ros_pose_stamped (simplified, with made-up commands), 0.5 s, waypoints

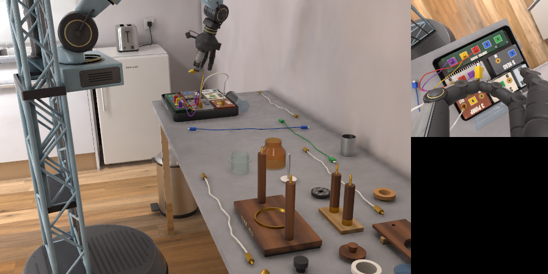R 614 204 197, -21 28 -94, 67 74 7, 0, tips 0 -11 159, 30 95 176, 0 7 162, -30 95 176. Base. Camera -250 -1659 599, 41 85 -33, 90 -44 -3
pose: {position: {x: 0.6143, y: 0.2040, z: 0.1968}, orientation: {x: -0.351, y: -0.919, z: -0.094, w: 0.151}}
gripper: {position: 0.0000}
thumb: {thumb_x: 0.0000, thumb_y: -0.0108, thumb_z: 0.1591}
index: {index_x: 0.0303, index_y: 0.0950, index_z: 0.1760}
middle: {middle_x: 0.0000, middle_y: 0.0070, middle_z: 0.1618}
ring: {ring_x: -0.0303, ring_y: 0.0948, ring_z: 0.1760}
base: {forward: 0.0000, left: 0.0000, turn_left: 0.000}

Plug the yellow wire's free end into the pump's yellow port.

pose: {position: {x: 0.6143, y: 0.2037, z: 0.1966}, orientation: {x: -0.352, y: -0.919, z: -0.097, w: 0.151}}
thumb: {thumb_x: 0.0000, thumb_y: -0.0058, thumb_z: 0.1561}
index: {index_x: 0.0303, index_y: 0.0970, index_z: 0.1754}
middle: {middle_x: 0.0000, middle_y: -0.0020, middle_z: 0.1568}
ring: {ring_x: -0.0303, ring_y: 0.0969, ring_z: 0.1753}
base: {forward: 0.0001, left: 0.0000, turn_left: 0.000}
